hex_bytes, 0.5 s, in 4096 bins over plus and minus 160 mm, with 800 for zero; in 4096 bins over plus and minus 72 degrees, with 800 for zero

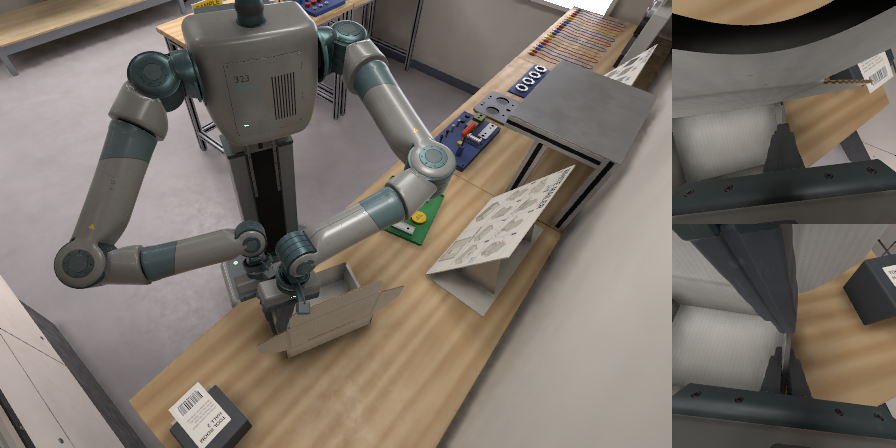R -114 927 375, 21 86 -46, -91 0 -41, 9. L -95 859 348, -18 97 -18, -88 -24 -41, 0. Base. Camera 954, 3 79 61, 100 -4 0

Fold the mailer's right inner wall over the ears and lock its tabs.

7B67FC877800800800F5D7E17C58DC800800800FFF800800800
